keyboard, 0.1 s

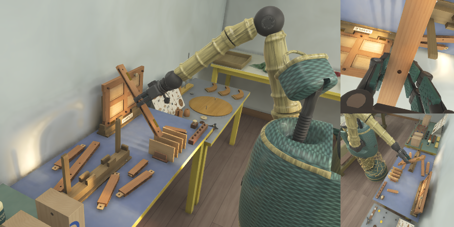R -92 671 1412, -66 67 34, -51 -6 -86, 41. Base. Camera 995, 4 46 89, 100 -8 0

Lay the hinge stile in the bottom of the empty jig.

> a6 f1 s15 k2 e3 j3 x14
